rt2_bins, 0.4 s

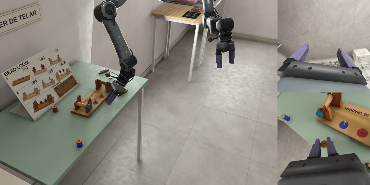R 228 -609 73, -5 -63 -78, -95 27 -16, 23. L 556 -41 301, 28 -2 -96, -2 100 -3, 94. Base. Camera 1299 -1145 952, -67 47 -57, 57 82 1

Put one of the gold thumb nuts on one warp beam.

0 145 112 138 192 98 89 255 128 128 128 128 128 128 0 128 128 128
